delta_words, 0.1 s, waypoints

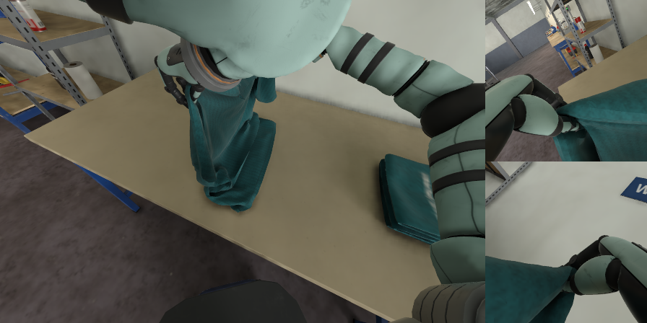R 80 153 605, -33 70 64, -23 -71 66, 0, tips 13 36 105, 19 44 106, 3 39 106. L -81 151 254, -12 92 38, 91 25 -33, 0, tips 13 -37 105, 19 -43 106, 3 -38 105. Base. Head -12 38. Camera 466, 4 78 62, 100 -5 0

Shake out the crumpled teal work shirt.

R down 3 away 1 tipaway 0t505538477i495472485m502487491 L down 2 away 1 tipaway 0 open 1t505465478i494527484m502512492 B500500500 E502500
